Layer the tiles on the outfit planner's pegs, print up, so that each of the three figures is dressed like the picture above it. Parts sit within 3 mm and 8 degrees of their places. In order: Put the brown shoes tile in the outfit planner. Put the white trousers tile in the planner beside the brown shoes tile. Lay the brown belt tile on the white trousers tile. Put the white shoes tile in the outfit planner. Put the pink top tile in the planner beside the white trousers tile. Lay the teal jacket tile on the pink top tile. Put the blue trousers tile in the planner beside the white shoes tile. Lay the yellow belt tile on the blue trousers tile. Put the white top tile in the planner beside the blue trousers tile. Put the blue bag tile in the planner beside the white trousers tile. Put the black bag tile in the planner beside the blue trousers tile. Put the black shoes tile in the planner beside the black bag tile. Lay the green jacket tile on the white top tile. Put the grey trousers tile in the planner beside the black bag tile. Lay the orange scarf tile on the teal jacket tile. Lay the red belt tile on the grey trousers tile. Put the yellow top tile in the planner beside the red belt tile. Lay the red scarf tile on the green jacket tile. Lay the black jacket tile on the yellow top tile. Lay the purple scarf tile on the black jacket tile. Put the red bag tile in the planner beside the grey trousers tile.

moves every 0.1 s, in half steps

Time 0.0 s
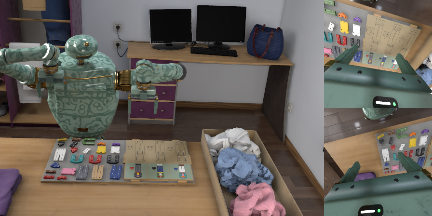C526 R379692664500600501600500506110e309653673 L487703655500600499600500507110e529669711

hold
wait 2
Re500496500 Le500496500
Re497492501 Le501492503
R499502502e497490501 L499500502e501490503
Re497490501 Le503490504
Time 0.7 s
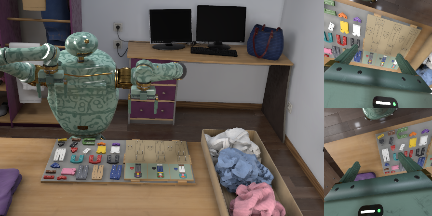C526 R379692664500600501600500506110e309651674 L487703655501600499600500506110e529668711

Re497488501 Le502486505
Re498486504 Le502484505
Re498484504 Le501482507
Re498484504 Le501480507
Re498482504 L499500502e501478507
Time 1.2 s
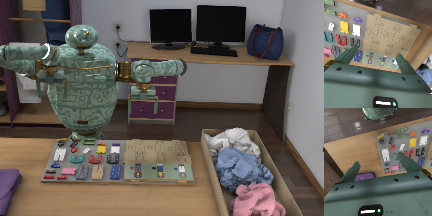C526 R379692664500600501600500506110e308647674 L487703655500600499600500506110e529663712

Re498480504 Le501478507
Re498478504 Le501474507
Re498478504 Le499474506
Re498478504 Le499472506
Re500478504 Le499472506
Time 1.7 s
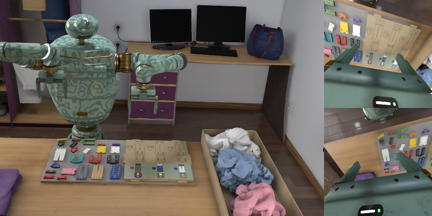C526 R379692664500600501600500506110e308641675 L487703655500600500600500506110e529656714

Re500478504 Le499474506
R501500503e500478504 Le497474505
Re500480504 Le500474504
Re498482504 Le500476504
R499498502e500480504 L501498503e500472504
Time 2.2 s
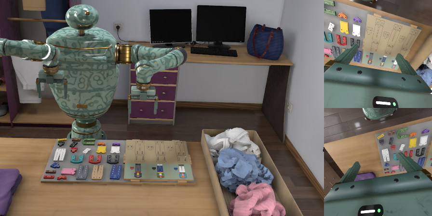C526 R379692664500600501600500506110e308636676 L487703655500600500600500506110e528649715

Re500480504 Le498476504
Re501484503 Le499482502
Re501484503 Le497480501
R499498502e501484503 Le497478501
R499498502e501484503 L499496502e497480501
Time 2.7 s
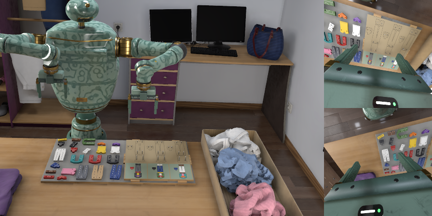C526 R379692664500600501600500506110e308631677 L487703655500600500600500506110e527643715

Re501484503 Le496480500
Re501482503 Le496476500
Re501484503 Le497480501
R499498502e501490503 Le497488501
hold
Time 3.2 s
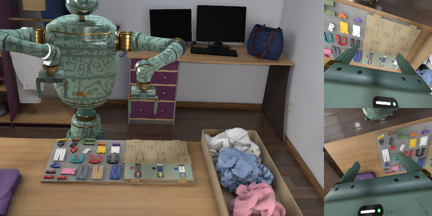C526 R379692664500600501600500506110e309627678 L487703655500600500600500506110e526638715

L500496500
hold
hold
hold
B500501501
B501506509
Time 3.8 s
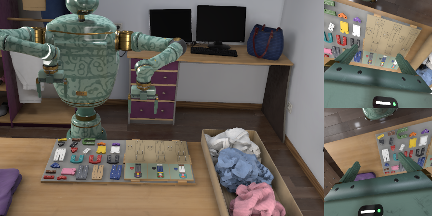C526 R379692664500600501600500506110e309627678 L487703655500600499600500506110e526638716

B503516525
B504527542
B504536555
B505542563
B505544566
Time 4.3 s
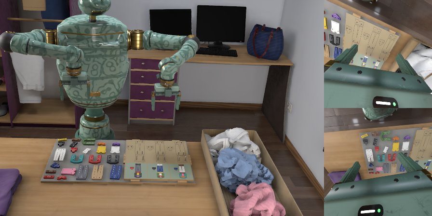C526 R411692662500600501598500522110e339627664 L519703670501600500597500523110e548638737

B505542564
B505538557
B504530545
B503519530
B501509514
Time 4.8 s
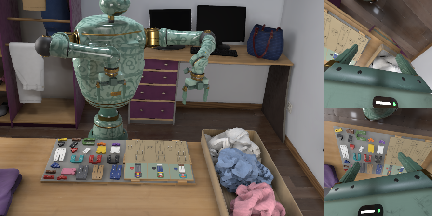C526 R449692666499600500592501540110e378627654 L554703695500600499591500541110e569638765

B503507511
B508513523
B513523541
B517532555
B519537563
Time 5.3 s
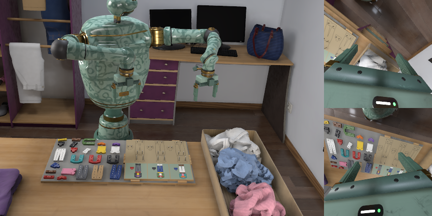C526 R471692668500600501586500550110e402627648 L571703709501600500586499551110e579638781

B520539566
B520538564
B518534558
B514527547
B509518531
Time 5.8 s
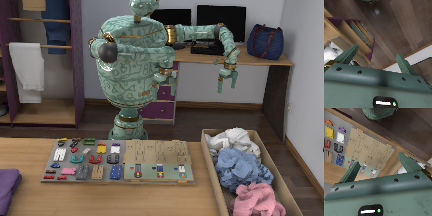C526 R511692678499600500574500567110e451627645 L601703739500600500574500568110e593638813

B504508514
hold
hold
hold
hold
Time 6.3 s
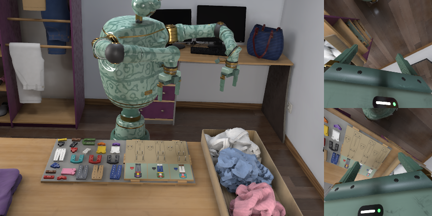C526 R517692681500600500571500570110e456627645 L604702745501600500571500571110e594638817

hold
hold
hold
hold
hold
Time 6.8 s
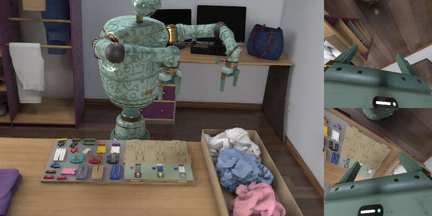C526 R517692681500600500571500570110e456627645 L604703745501600500571500571110e594638817

E494500
E476499
E447498
E413496
E383495
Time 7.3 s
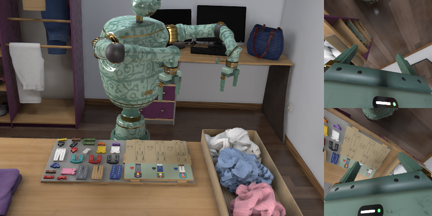C526 R518692681500600500571500570110e456627645 L605703745501600500571500571110e594638817

E362494
E350494
E350494
E361495
E383496
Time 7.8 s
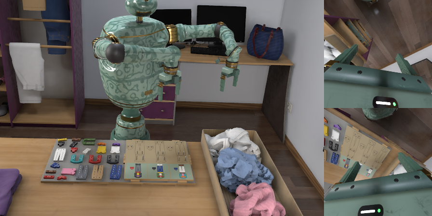C526 R517692681500600500571500570110e456627645 L605703745501600500571500571110e594638817

E413497
E448498
hold
hold
hold
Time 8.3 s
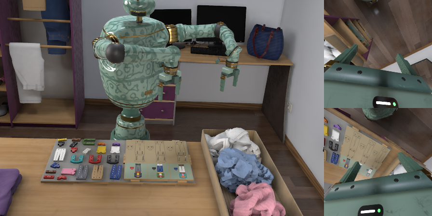C526 R517692681500600500571500570110e456627645 L605703745501600500571500571110e594638817

hold
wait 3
R498500502502502500500
R494504506506504500500
R489508513514508501500e489512493
R483512521522514502500e481514491
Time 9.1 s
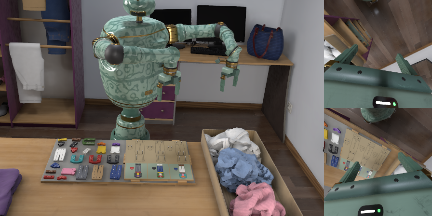C526 R516693682499600506574497568110e454628644 L605703745501600500571500571110e594638817

R480516527530520502500e471522488
R476516534536524503500e465526486
R475512538542530505500e455530485
R475506544549538507500e449538486
R477500546555546508500e439546486
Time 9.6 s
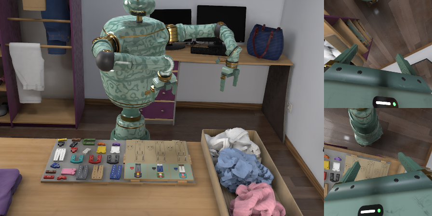C526 R510696692501592540589480542110e444636641 L605702745501600500571500571110e594638817

R483492543561554510500e433546491
R488484535565560511500e425542495
R496476524569568515500e416542500
R503470508574576521500e412542506
R509468485576582525500e409538514
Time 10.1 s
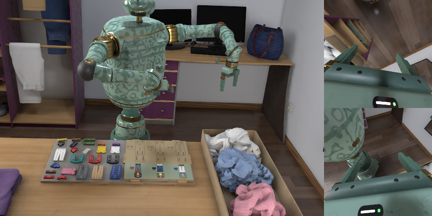C526 R508691699529555578596489472110e423647640 L605703745501600500571500571110e595638817

R511474459576588531500e401530521
R509484433577592535500e402526529
R500500408579596539500e402518537
R484520387579598543500
R463542374579598547500
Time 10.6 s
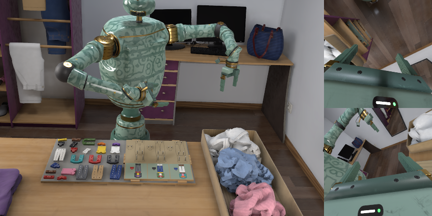C526 R509690679580522555535557426110e397653648 L605702745501600500571500571110e594638817

R439562370578600549500
R411580374576600551500
R382592388574598551500
R355598408570596551500
R335598433566594552500
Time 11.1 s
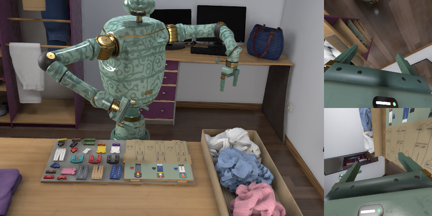C526 R483712647588548495452587491110e376645663 L604703745501600500571500571110e594638817

R323588460562590550500
R319576487558586548500
R320560511553580546500e472444552
R328544530549574545500
R343528545543568541500
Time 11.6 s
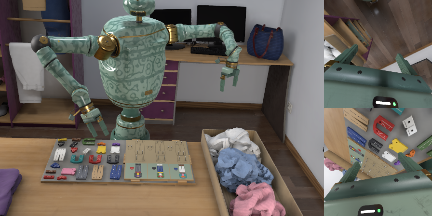C526 R435731644543588478448544573110e366630678 L604703745501600500571500571110e594638817

R361514554537562538500e491450539
R380502555532554532500e495458536
R400496555528546528500e498460528
R419492550524538524500e503466520
R439490542519530519500e503472516
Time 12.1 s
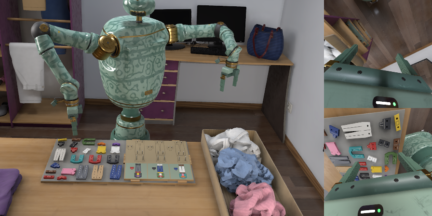C526 R406732657510599491481510598110e365618687 L604702745501600500571500571110e594638817

R458490533513522513500e503480512
R473492522509514509500e502486506
R487496511
R496498502502502502500
hold
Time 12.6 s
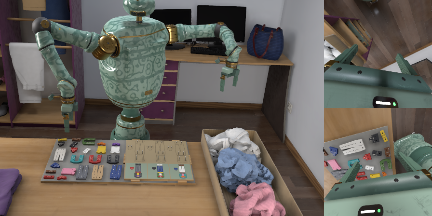C526 R397730664500600500496500600110e366615689 L604703745501600500571500571110e594638817

hold
hold
R502510498500500500460
R506522500500500500460
R519536519500500500460
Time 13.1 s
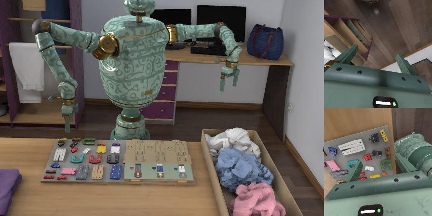C526 R397732663500600500496500600094e366617686 L604702745501600500571500571110e594638817

R535548542500500500460
R540562549498500498460e494568470
R533572544e501578462
R520562525e507564463
R507542508
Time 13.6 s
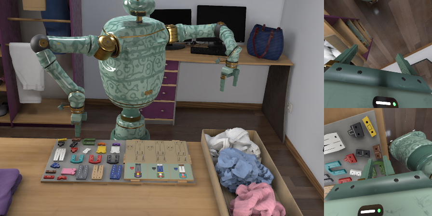C526 R406749673500600500496500600029e366633677 L604702745501600500571500571110e594638817

R500522502
R498508502
R500502502
R500500500
hold
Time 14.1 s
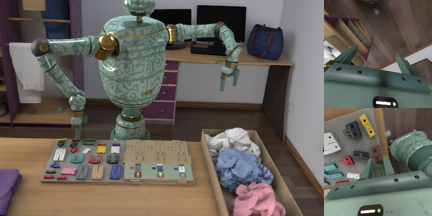C526 R406752674500600500496500600029e366636675 L604702745501600500571500571110e594638817

hold
R498506502
R496512502
R498516500
R500516500
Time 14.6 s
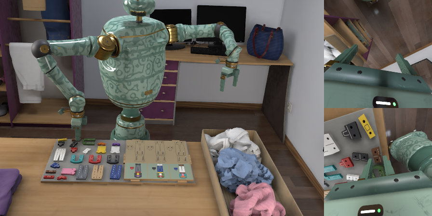C526 R405754674500600500496500600029e367637674 L604702745501600500571500571110e594638817

R500512500
R498508500500502500488
hold
hold
hold
R500496500
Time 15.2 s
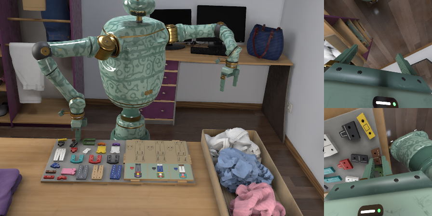C526 R405756674500600500497500600021e368639673 L604703745501600500571500571110e594638817

R502472500
R512446497
R545440487
R584450474
R614472466
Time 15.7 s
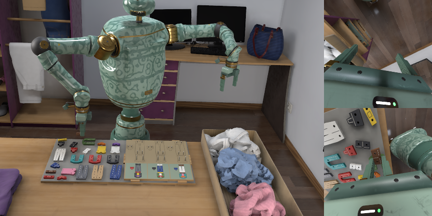C526 R415745671500600500497500600021e367635674 L604702746501600500571500571110e594638817

R630490465
R636498468
R637500474
R639500480
R639500486e613562432
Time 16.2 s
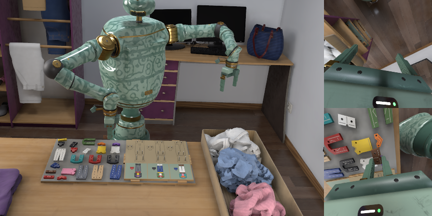C526 R451743664500600500497500600021e387655654 L604702745501600500571500571110e595638817

R638498492
R638498496
R639500504
R637500508
R637498514
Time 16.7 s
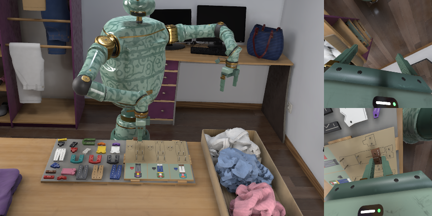C526 R488744663499600500497500600021e423667643 L604702745501600500571500571110e595638817

R638498520
R636500527
R634500531
R633502535
R623508537
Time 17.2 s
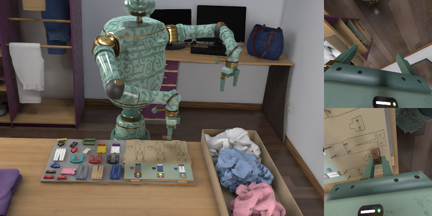C526 R525744671499600501496499600021e459671649 L605702745501600500571500571110e595638817

R586524528
R545536517
R517528507
R502514500
hold
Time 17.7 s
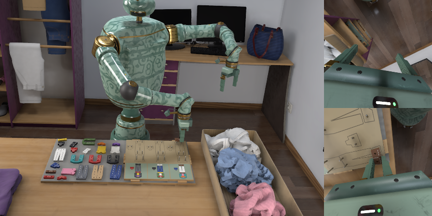C526 R538749675500600500496500600021e471675657 L604702745501600500571500571110e595638817

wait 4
R498498500
hold
hold
hold
R500500502500498500500
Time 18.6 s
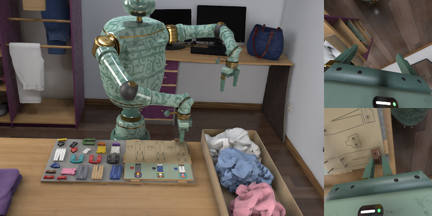C526 R538749675500600500496500600021e470676657 L605703745501600500571500571110e595638817

R502502506
hold
R500502502
R500506500
R500512500
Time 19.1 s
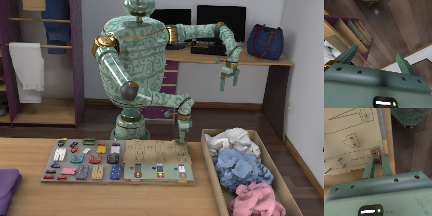C526 R538751676500600500495500600021e471676657 L605703745501600500571500571110e595638817

R500514502
R498516502
R498510500
R500504500
hold
hold
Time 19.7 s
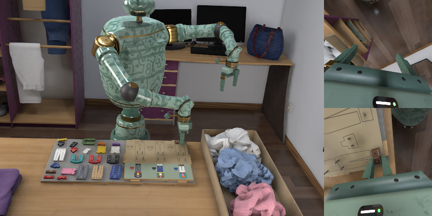C526 R538753676500600500495500600021e471678658 L604702745501600500571500571110e595638817

R500502500500500500510
R500502500500500500505
R498496500
R494472498500498500500
R486450497500496500500
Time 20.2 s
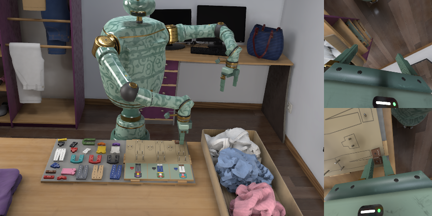C526 R538751676500600500495500600026e471677657 L605703745501600500571500571110e595638817

R447450488500484500500
R404462479500470500529
R374480473500462500500
R364494470500458500500
R360500470500458502500
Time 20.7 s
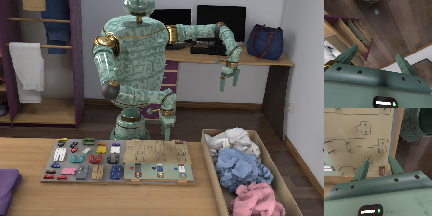C526 R517743671501600500472501596055e447671645 L604703745501600500571500571110e595638817

R360500470500458504500
R360500470500456502500
R360502470502456502500
R360502470500458502500
R360500470500458502500
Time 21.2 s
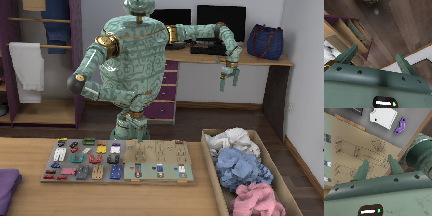C526 R479743662501600500437500578055e409664645 L604702745501600500571500571110e595638817

R360500470500458502500
R362500470500456502500
R362498470500456502500
R362498470500458502500
R362500470500458502500
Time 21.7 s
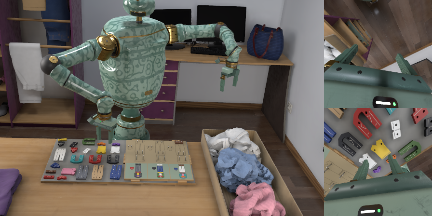C526 R442743653500600500412500547055e379648660 L604702745501600500571500571110e595638817

R362500470502456502500e437442569
R362500472502456502500
R364500471500456500500
R366506471500458500500
R378514472500460500500
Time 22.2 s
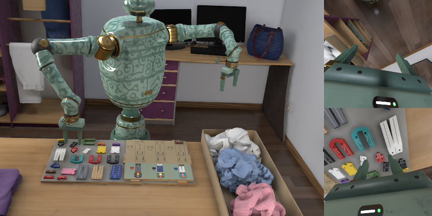C526 R401744644501600500400500506055e366634676 L604702745501600500571500571110e594638817

R417532482500472502500e496506504
R457544491500486502500
R486534497500494500500
R496514500
hold
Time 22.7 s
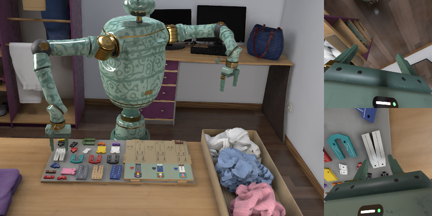C526 R389752641500600500400500493055e367637675 L605703745501600500571500571110e594638817

hold
hold
hold
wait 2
R502500502
hold
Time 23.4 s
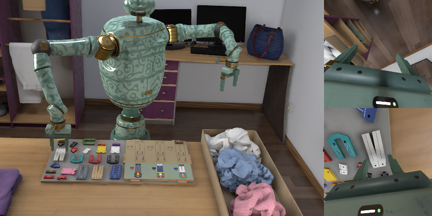C526 R390752641500600500400500493055e367637675 L604702745501600500571500571110e594638817

R502500500
hold
R500498500
R500500500
R500506500
R500512498
